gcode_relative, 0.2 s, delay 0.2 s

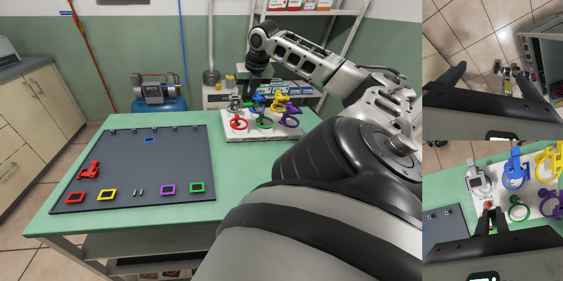R 311 -614 1014, 19 -23 -95, -78 -63 0, 15. L 420 358 1068, 0 0 -100, 0 -100 0, 110. Base. Head -55 40. Camera 89 -70 1284, 44 -63 -64, -82 -57 0

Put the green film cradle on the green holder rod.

T1 G91 G1 X-2.1 Y-3.4 Z-0.3 A0.0 B0.0 C0.0 S0.3
